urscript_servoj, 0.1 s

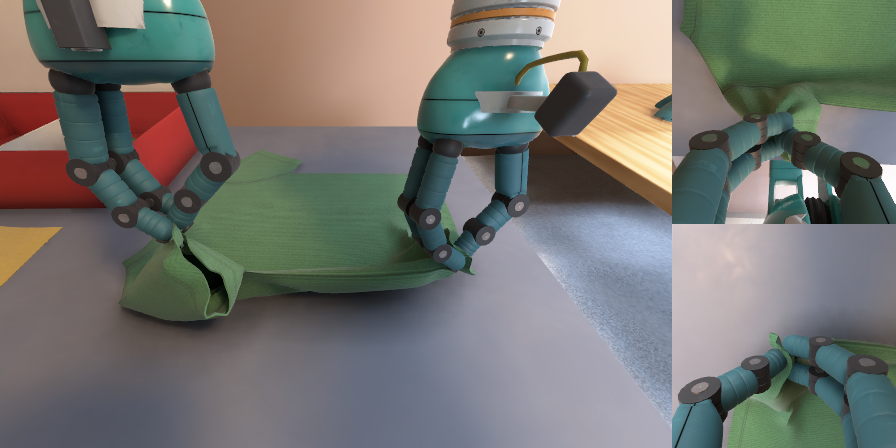R joints 121 40 -127 103 -52 49 136, 380 -103 865, -24 0 -97, -19 98 5, 0, tips 0 -6 142, 12 7 144, -12 7 144. L joints 118 51 -114 113 -66 58 -20, 366 114 910, -17 0 -98, 0 -100 0, 0, tips 0 1 142, 12 -1 143, -12 -6 145. Torso joints 472. Base. Head 0 38. Camera 194 0 1036, 79 0 -62, 0 -100 0
servoj([2.1046, 0.6948, -2.2171, 1.7998, -0.9010, 0.8537, 2.3657]) # right
rq_move(255) # right
set_thumb([0.000, -0.006, 0.142]) # right
set_index([0.012, 0.007, 0.144]) # right
set_middle([-0.012, 0.007, 0.144]) # right
servoj([2.0620, 0.8926, -1.9916, 1.9756, -1.1495, 1.0122, -0.3532]) # left
rq_move(255) # left
set_thumb([0.000, 0.001, 0.142]) # left
set_index([0.012, -0.001, 0.143]) # left
set_middle([-0.012, -0.006, 0.145]) # left
set_torso([0.472])
set_base([0.000, 0.000, 0.0000])
set_head([-0.0014, 0.6639])

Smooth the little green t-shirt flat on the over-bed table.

servoj([2.0825, 0.6952, -2.1885, 1.7374, -0.8566, 0.9236, 2.3111]) # right
set_thumb([0.000, 0.009, 0.134]) # right
set_index([0.012, -0.005, 0.138]) # right
set_middle([-0.012, -0.005, 0.139]) # right
servoj([2.0437, 0.8837, -1.9631, 1.8845, -1.0900, 1.0747, -0.4367]) # left
set_thumb([0.000, -0.012, 0.134]) # left
set_index([0.012, 0.008, 0.138]) # left
set_middle([-0.012, 0.008, 0.138]) # left
set_head([-0.0040, 0.6636])
